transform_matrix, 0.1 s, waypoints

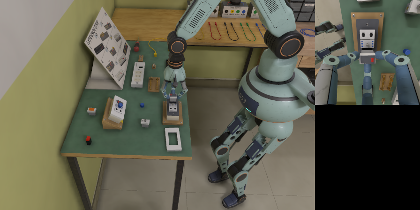R 414 -85 894, 1 3 -100, 63 -78 -2, 27, tips 0 -27 146, 24 13 146, -9 6 145. Base. Camera 797 735 1628, -26 -70 -66, -94 34 2
matrix: 0.780 0.626 0.008 0.414 0.625 -0.780 0.029 -0.085 0.024 -0.017 -1.000 0.894; gripper: 0.027; thumb: 0.000 -0.027 0.146; index: 0.024 0.013 0.146; middle: -0.009 0.006 0.145
base: 0.000 0.000 0.000

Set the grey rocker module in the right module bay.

matrix: 0.780 0.626 0.005 0.412 0.626 -0.779 0.027 -0.087 0.020 -0.018 -1.000 0.889; gripper: 0.013; thumb: 0.000 -0.018 0.143; index: 0.014 0.003 0.141; middle: -0.004 0.004 0.143
